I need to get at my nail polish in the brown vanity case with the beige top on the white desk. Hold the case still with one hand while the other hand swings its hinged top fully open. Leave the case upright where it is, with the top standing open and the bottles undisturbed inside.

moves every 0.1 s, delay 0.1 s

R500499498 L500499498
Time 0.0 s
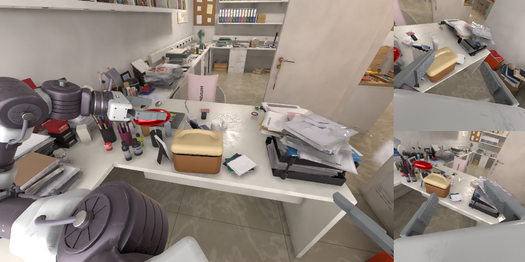C536 R577558292486518597588457521104e625570181 L473562368576538553557500418104e395577293

R500500498 L500500498
R500503498e500504500 L500502498e500504500
R499507498e500508501 L499506499e500508500
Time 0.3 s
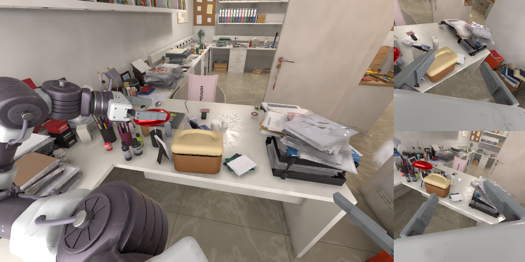C536 R577558292486518597588457521104e625571181 L474562367576538553557500418104e395578293

R499511499e500512501 L499510499e500512501
R499514499e500515501 L500514499e500515501
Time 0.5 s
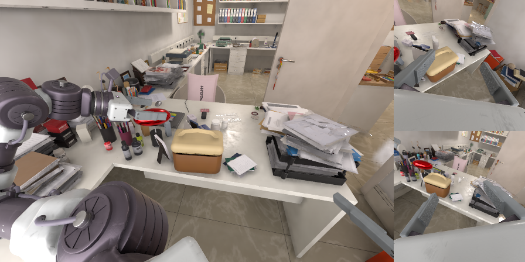C536 R577558292486518597588457521104e625570181 L473562368576538553557500418104e395577293

R500518499e500519500 L500518498e500519500
R500521498e500523499 L500521498e500522499
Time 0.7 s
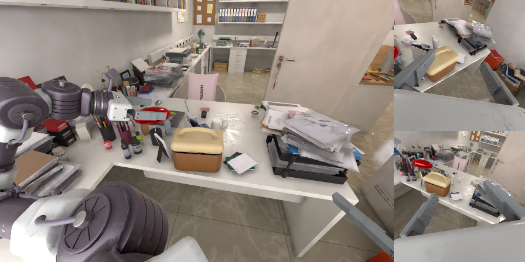C536 R577558292486518597588457521104e625570181 L473563368576538553557500418104e395578293

R500524498e499526499 L500524498e500524498
R499525498e499527499 L500525498e500525499
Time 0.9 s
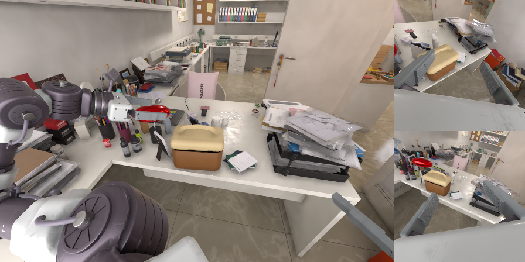C536 R577558292486518597588457521104e625571181 L473563367576538552557500418104e395578293

R499524498e499525500 L499523498e500524499
R500522498e500523500 L499521499e500522500
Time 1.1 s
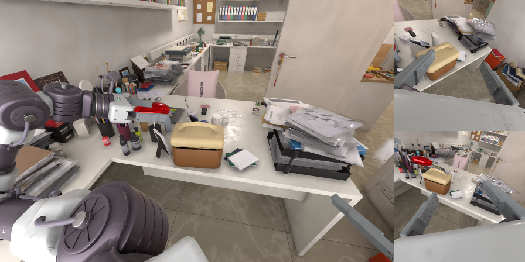C536 R577559292486518597588457521104e624572181 L474564367576538552557500418104e395579293

R500521499e500523500 L499521499e500522500
R500520499e500521500 L500520498e500521500
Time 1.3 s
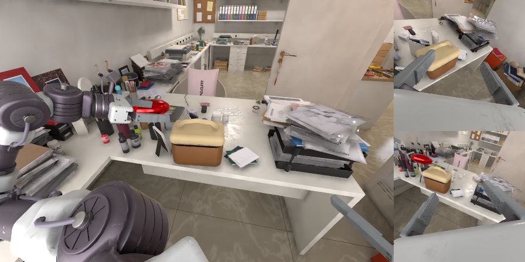C536 R577560292486518597588457521104e624572181 L473564367576538552557500418104e395579293

R499519498e500519500 L500519498e500520500
R500518498e500519500 L500518498e500519501
